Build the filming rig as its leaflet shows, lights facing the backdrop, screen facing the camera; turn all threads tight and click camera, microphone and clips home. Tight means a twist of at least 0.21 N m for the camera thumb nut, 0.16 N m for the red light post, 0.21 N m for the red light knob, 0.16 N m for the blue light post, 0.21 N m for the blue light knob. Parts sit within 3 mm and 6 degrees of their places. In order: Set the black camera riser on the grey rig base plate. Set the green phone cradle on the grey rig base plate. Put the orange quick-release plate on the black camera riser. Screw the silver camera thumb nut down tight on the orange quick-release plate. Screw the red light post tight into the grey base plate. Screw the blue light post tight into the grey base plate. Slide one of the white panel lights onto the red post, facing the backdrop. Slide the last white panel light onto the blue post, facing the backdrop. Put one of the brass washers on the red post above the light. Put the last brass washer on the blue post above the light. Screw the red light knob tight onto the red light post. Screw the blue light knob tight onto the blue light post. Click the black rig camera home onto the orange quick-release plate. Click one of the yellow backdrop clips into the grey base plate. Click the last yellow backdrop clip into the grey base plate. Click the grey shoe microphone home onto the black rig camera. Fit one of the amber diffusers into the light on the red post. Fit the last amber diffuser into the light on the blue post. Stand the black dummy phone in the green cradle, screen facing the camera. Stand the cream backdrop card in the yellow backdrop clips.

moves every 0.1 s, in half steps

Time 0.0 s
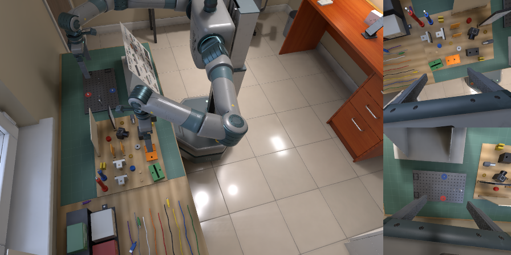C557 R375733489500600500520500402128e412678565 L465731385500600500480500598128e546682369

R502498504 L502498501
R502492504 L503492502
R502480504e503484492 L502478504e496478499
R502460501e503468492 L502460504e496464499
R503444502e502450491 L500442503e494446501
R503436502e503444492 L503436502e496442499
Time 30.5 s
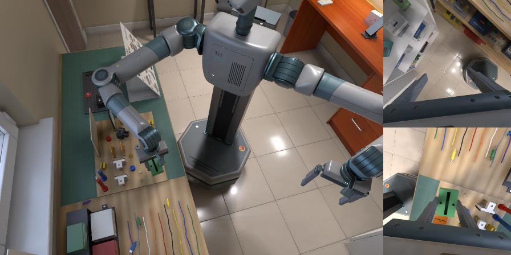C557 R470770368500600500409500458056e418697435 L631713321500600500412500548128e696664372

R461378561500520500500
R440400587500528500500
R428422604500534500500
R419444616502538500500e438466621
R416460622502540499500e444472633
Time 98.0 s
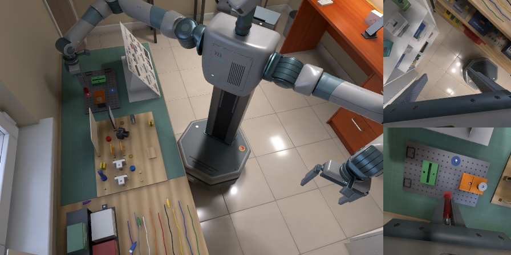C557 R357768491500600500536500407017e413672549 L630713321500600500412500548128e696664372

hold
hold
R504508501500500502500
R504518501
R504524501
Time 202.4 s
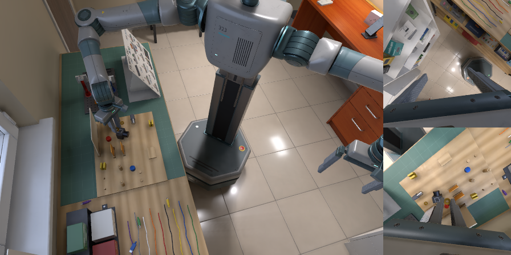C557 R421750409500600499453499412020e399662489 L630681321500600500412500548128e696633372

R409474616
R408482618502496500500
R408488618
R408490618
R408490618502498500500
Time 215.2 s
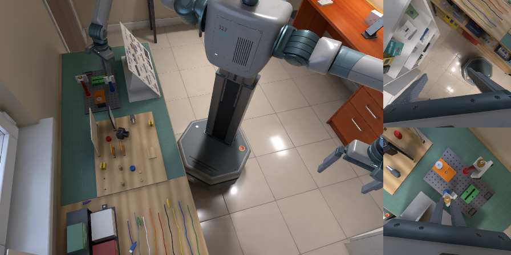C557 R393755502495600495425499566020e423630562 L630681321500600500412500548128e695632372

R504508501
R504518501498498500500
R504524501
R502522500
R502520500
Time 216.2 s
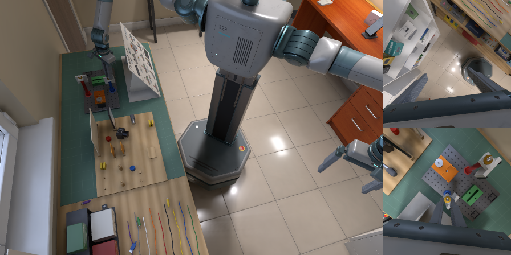C557 R394761502495600494424500565020e421633559 L631681321500600500412500548128e695632372

hold
hold
R502504500500520498500
R502504500500532498500
R500502500500508498500
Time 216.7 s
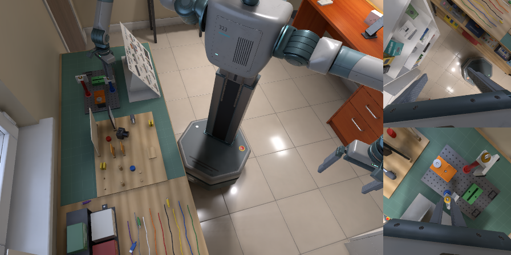C557 R394761502495600495430500571020e421633559 L631681321500600500412500548128e695632372

R498502501500470500500
R496502501500452500500
R496502501500458500500
R500502502500490500500e500508500
R502502500500520500500
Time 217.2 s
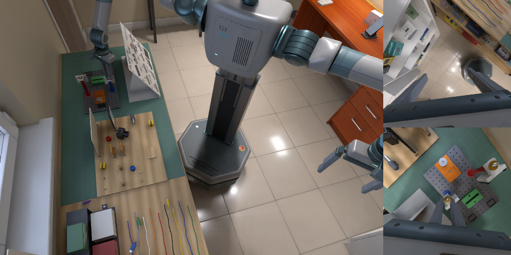C557 R393762502497600494417500556020e420633558 L630681321500600500412500548128e695632372

R504502501500528502500
hold
hold
hold
hold
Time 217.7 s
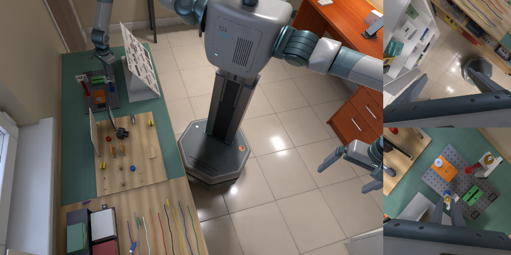C557 R393762502495600495425500566020e420633559 L630681321500600500412500548128e695633372

R501500502500500500527
hold
hold
hold
R502496500
R500482498500498500500
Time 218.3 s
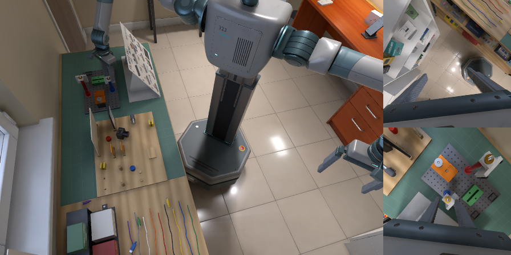C557 R393762502495600495425500566047e420633559 L630681321500600500412500548128e695633372

R499462494500494500500
R492442473500478498500
R487430450500458498500
R482434422502438499500
R479446407502426499500
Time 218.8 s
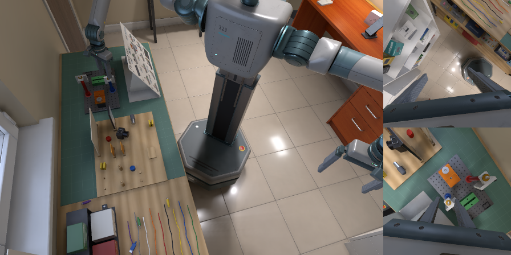C557 R392753496497600494415500553047e421632559 L630681321500600500412500548128e695633372

R479462398504420499500
R481472399504416499500
R485478398504416501500
R489482399502416500500
R495484400502416500500
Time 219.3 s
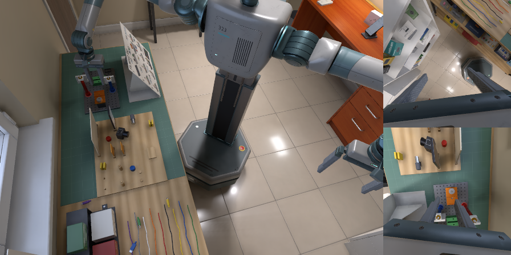C557 R387745472500600497401500490047e412641547 L630681321500600500412500548128e695633372

R501486402502416500500
R509488401503416503500
R513488402503416503500
R521490402501416502500e470540417
R525492403501416502500
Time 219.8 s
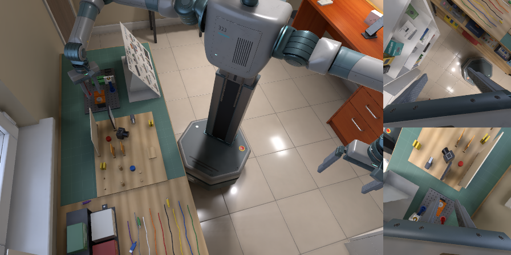C557 R388743453501600499422500438047e405652531 L630681321500600500412500548128e696633372

R533496405501416504500
R539500406501416504500
R543508405501416504500
R547516406501416504500
R549532407501416504500
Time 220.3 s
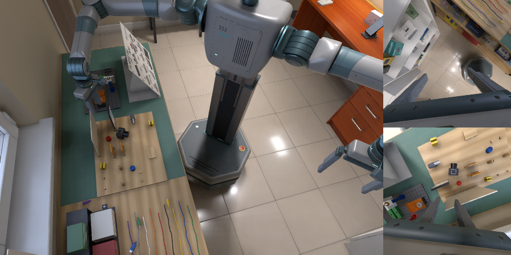C557 R396744430498600500479500402047e401659513 L630681321500600500412500548128e696633372

R550552409500418502500
R543582424500432502500
R530610443500450502500e507554428
R516626469498472501500
R505624487
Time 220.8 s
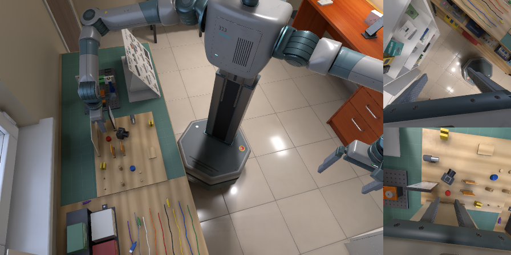C557 R403762414497600500525501403047e401670496 L630681321500600500412500548128e696633372

R498604500498496500500
R497578503
R500544502
R500520502
hold
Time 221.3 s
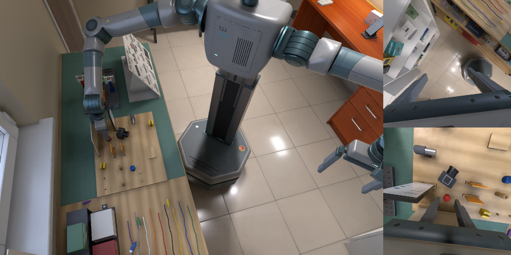C557 R403778414497600499527500404047e403677493 L630681321500600500412500548128e696633372

hold
hold
R500508502500500502500
R500520502
R500538502
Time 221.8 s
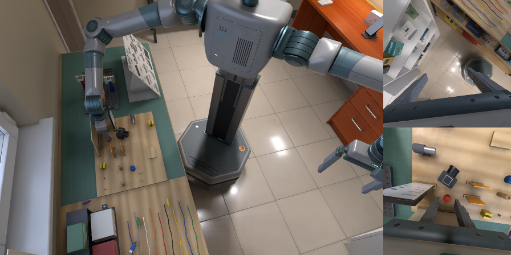C557 R403780414496600499527500404047e403678493 L630681321500600500412500548128e696633372

R498548501
R498546501
R498538501
R500522500
hold
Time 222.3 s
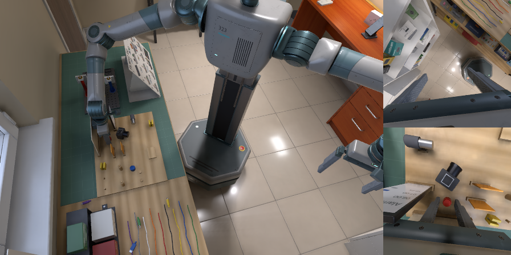C557 R402789414496600499527500404047e405682491 L630681321500600500412500548128e696633372

hold
hold
R500498502500500500460
R500498502500500500460
R500498502500500500460
R500498502500500500490
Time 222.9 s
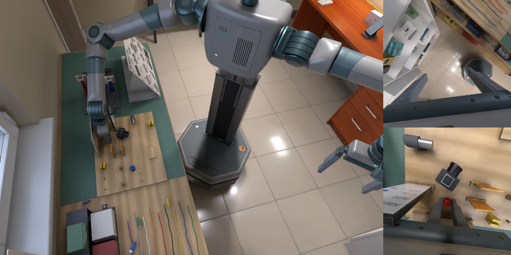C557 R402789414496600499527500404027e405682491 L630681321500600500412500548128e696633372

R501496502500500500490
R501484502500500500490
R501466502
R501444502
R503426503
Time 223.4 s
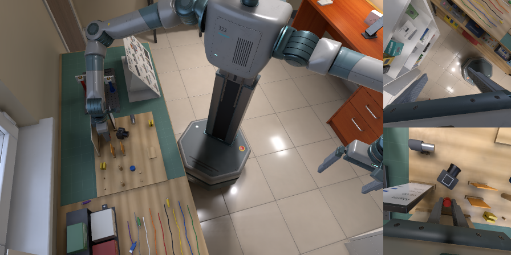C557 R402783414496600499527500404027e404680492 L630681321500600500412500548128e696633372

R504400501
R503378503
R500362508
R494360523
R478372548
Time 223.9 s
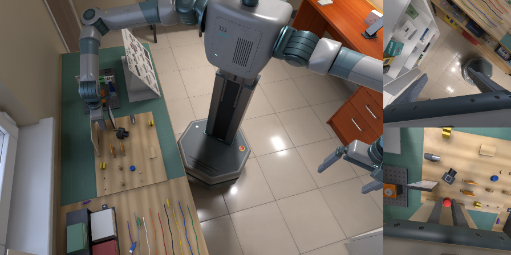C557 R402756416496600499527500404027e401669498 L630681321500600500412500548128e696633372

R460390575500498498500
R443418600500496498500
R434440614
R428462623502496500500
R423476626502496500500
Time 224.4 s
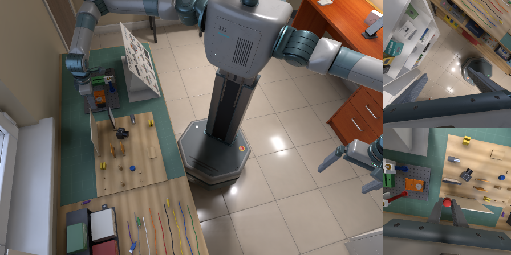C557 R390741438496600499530500404027e402657519 L630681321500600500412500548128e696633372

R421488625500494500500
R421494627
R421498627500496500500
R421500627501496502500
R422502628501496502500
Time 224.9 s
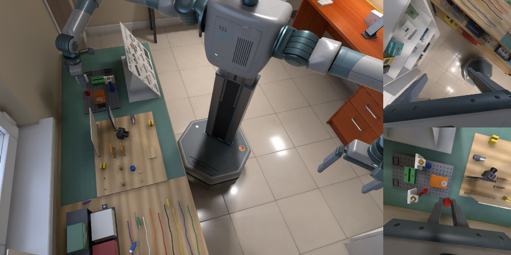C557 R375741462497600499533500405027e407647538 L630681321500600500412500548128e696633372

R423502626501496502500
R426502620500496500500
R433504608500496500500
R449510586
R463516559501498502500
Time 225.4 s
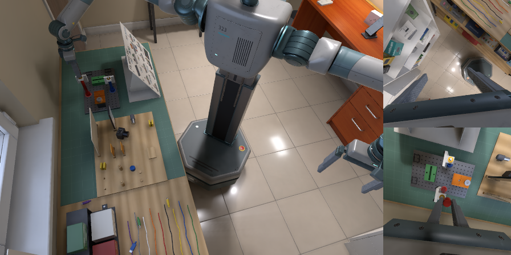C557 R359743488497600499535500406027e412641547 L630681321500600500412500548128e696633372

R480512534501498502500
hold
hold
hold
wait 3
R504498501
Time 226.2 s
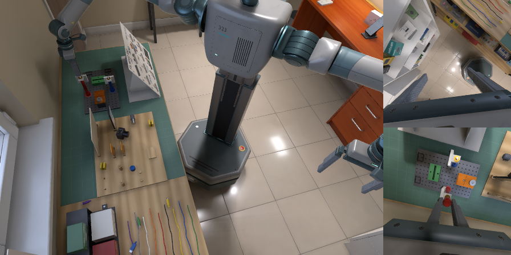C557 R357744491496600499536501407027e413641548 L630681321500600500412500548128e695633372

hold
hold
R502498500
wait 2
R502508500498500500500
R502518500
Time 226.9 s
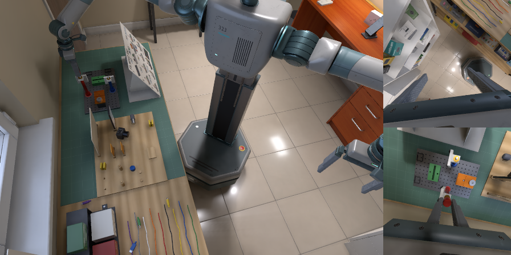C557 R357744491496600499536500407027e412641548 L630681321500600500412500548128e695633372

R504522501
R502520500
R502518500
R502516500
R502512500
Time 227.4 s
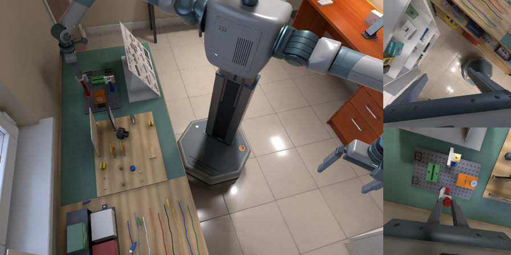C557 R358749491496600499536500407027e412642546 L630681321500600500412500548128e695633372

hold
hold
R502502500500544500500
R502502500500588498500
R502502500498624500500
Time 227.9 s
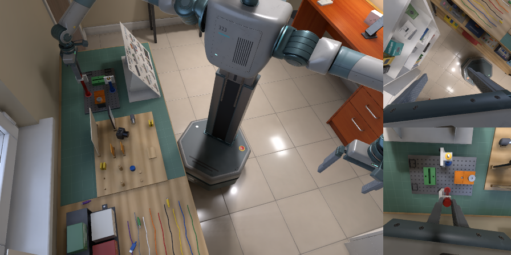C557 R358750491496600499516500401027e411642546 L630681321500600500412500548128e695633372

R502502500498636500500
R502502500498642500500
R502502500498644500500
R502502500498644500500
R500500500498644500500
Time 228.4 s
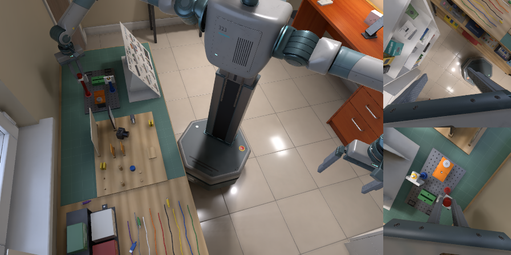C557 R358750491498600503418500443027e411643544 L630681321500600500412500548128e695633372

R500500500498644500500
R500500500498644501500
R502500500500644502500
R502500500500644502500
R500500500500642502500
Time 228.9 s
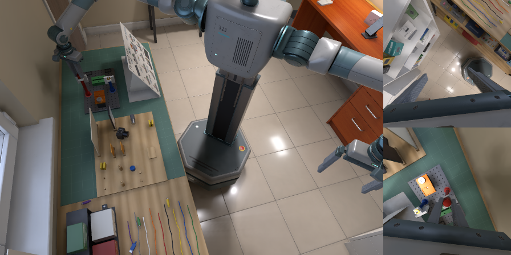C557 R358750491501600503410500544027e410644543 L630681321500600500412500548128e695633372

R500500500500642502500
R502500500500642502500e501508502 Le499498498
R502500500500642502500
R502500500500642502500
R502500500500642502500
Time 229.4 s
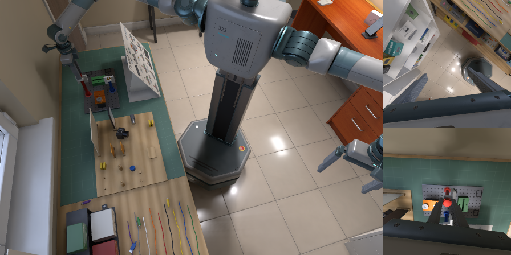C557 R358750491503600500494500600027e410645544 L630681321500600500412500548128e695633372

R502500500500642500500
R502500500500642500500
R502500500500642500500
R502500500500642500500
R502500500500640500500
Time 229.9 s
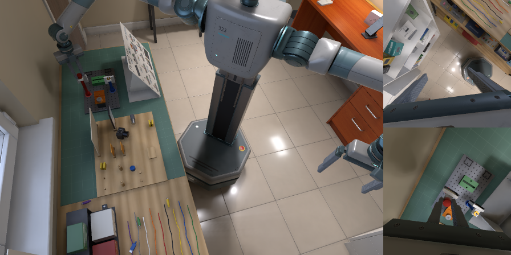C557 R358750491501600497584500555027e411643545 L630681321500600500412500548128e695633372

R502500500500638500500
R502500500500636500500
R502500500500634500500e503504505 Le499498498
R502500500500604500500
R502500500500560500500
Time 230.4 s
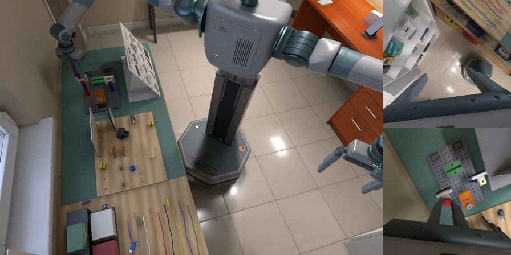C557 R358750491499600497596500472027e411643546 L630681321500600500412500548128e695633372

hold
hold
hold
R502498500500456500510
R502498499500412500500
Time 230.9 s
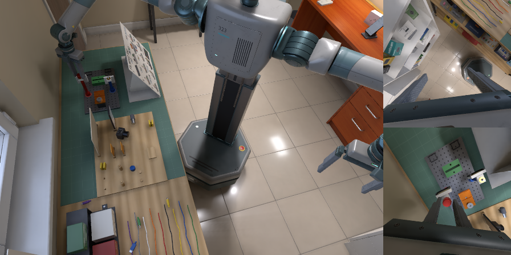C557 R358750491499600497594500467037e411643546 L630681321500600500412500548128e695633372

R502498500500376500500
R502498500500364500500
R501496502500358500500
R501496502502358500500
R501496502502358500500
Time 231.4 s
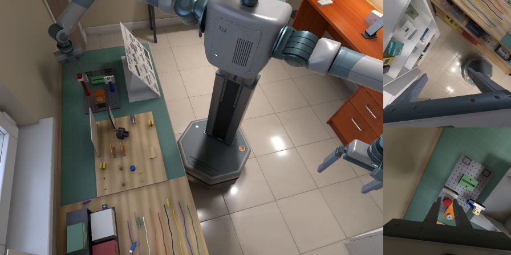C557 R358750490502600498574500568037e411644545 L630681321500600500412500548128e695633372

R501498502501358502500
R501498502500358502500
R501498502500358500500
R501498502500356500500
R500498502500354500500
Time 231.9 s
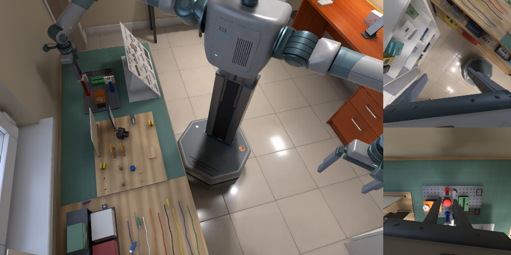C557 R358750491502600501477500597037e410644544 L630681321500600500412500548128e695633372

R500498502500352502500
R502498500500354502500
R502498500500356502500
R501498502500358500500
R500498502500358500500
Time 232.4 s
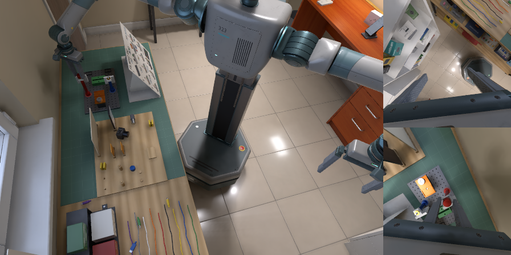C557 R358750491499600502407499536037e410644544 L630681321500600500412500548128e695633372

R500498502500358500500
R500498500498358500500e501506504 Le499498496
R502498500498358500500
R502498500498354500500
R502500500500348500500
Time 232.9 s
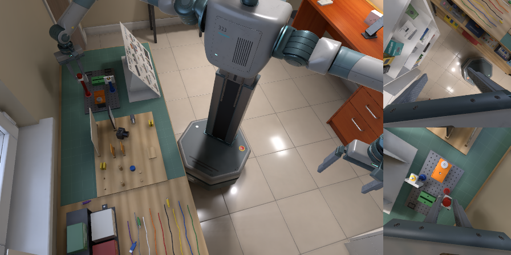C557 R357750491499600500429499430037e411644545 L630681321500600500412500548128e695633372

R502498500500354500500
R502498500500356500500
R502498500500358498500
R501498502502358500500
R502498500502360500500
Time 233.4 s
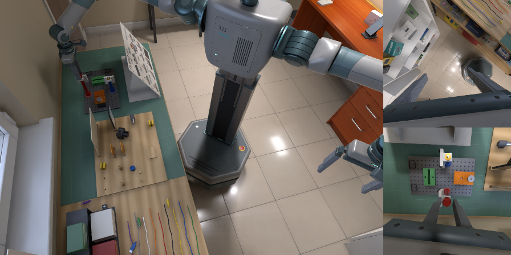C557 R357750490500600499526500404037e411644545 L630681321500600500412500548128e695633372

R502498500500392500500
R502498500500436500500
R501498502
hold
hold
hold
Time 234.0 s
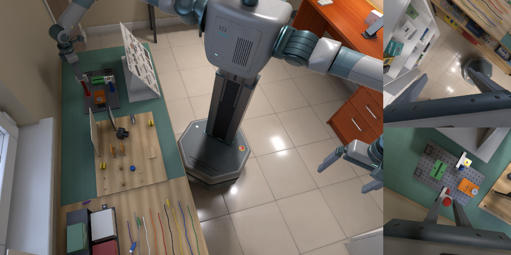C557 R357750490500600499561500421037e411643545 L630681321500600500412500548128e695633372

R501498502500548500484
R501498502500594500500
R502498500500630500500
R502498500500640500500
R502498500500644500500
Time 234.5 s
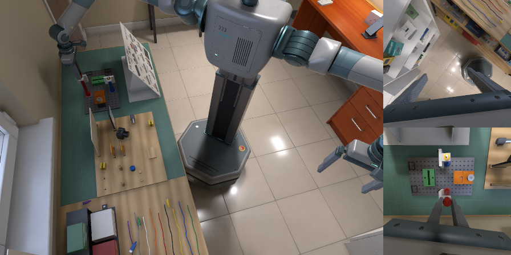C557 R357750491499600500502500400027e411643545 L630681321500600500412500548128e695633372

R502498500498644500500
R502498500498644500500
R502498500498644500500e501506502 Le500498498
R502498500500644500500
R502498500500644500500
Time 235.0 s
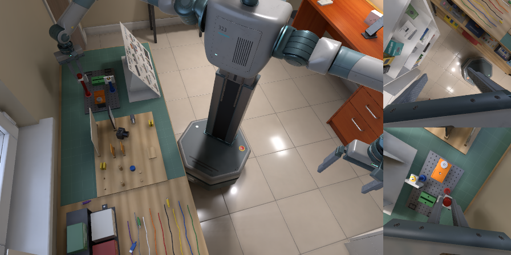C557 R357750491499600500420499440027e411644545 L630681321500600500412500548128e695633372

R502498500500646500500
R502498500498644501500
R502498500500644502500
R500498500500642502500
R500498500500642500500
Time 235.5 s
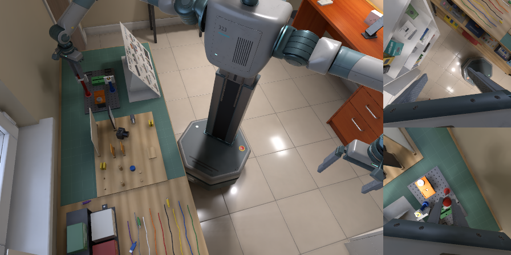C557 R358750491500600501414499551027e411644545 L630681321500600500412500548128e695633372

R500498500500644502500
R500498500500644502500
R500498500500644502500
R500498500500644502500
R500498500500644502500
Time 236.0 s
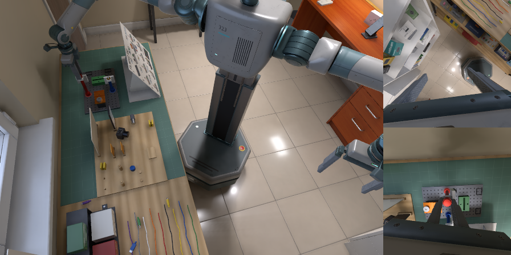C557 R358750491500600501503499600027e410643544 L630681321500600500412500548128e695633372

R500498502500644502500
R500498502500644500500
R500498502500644500500
R500498502500644500500e501506502 Le499498498
R500498502500642500500
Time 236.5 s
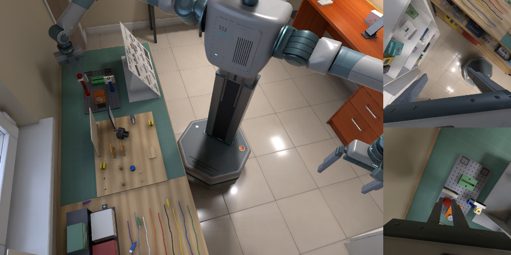C557 R358750490500600500583499555027e410643544 L630681321500600500412500548128e696633372

R501498502500642500500
R501498502500642500500
R501498502500610500500
R501498502500564500500
hold
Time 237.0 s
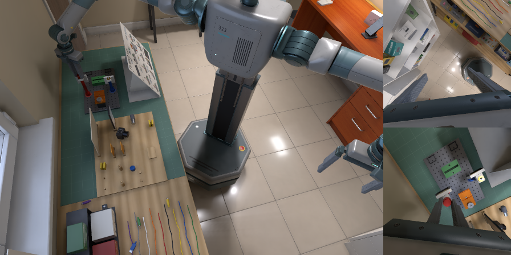C557 R357750491500600500593500464027e411644544 L630681321500600500412500548128e695633372

hold
hold
hold
R501498502500454500510
R501498502500406500500
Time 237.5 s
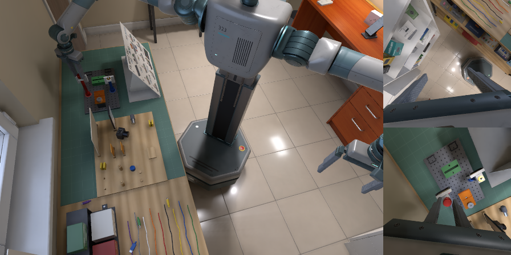C557 R357750491500600500596500470037e411644545 L630681321500600500412500548128e695633372

R501498502500370500500
R502498500500360500500
R502498500500358502500
R502498500500356502500
R502498500500356500500
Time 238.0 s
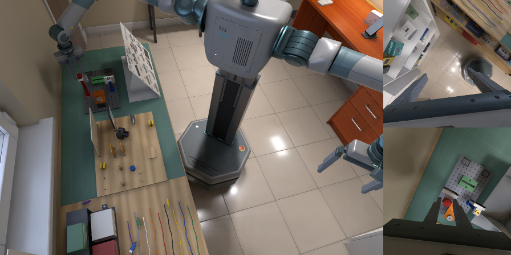C557 R358750491500600500581500559037e411643544 L630681321500600500412500548128e695633372

R502496500500356500500
R502496500500358500500
R501498502500358500500
R501498502500358500500
R501498502500356500500e501506502 Le499498496
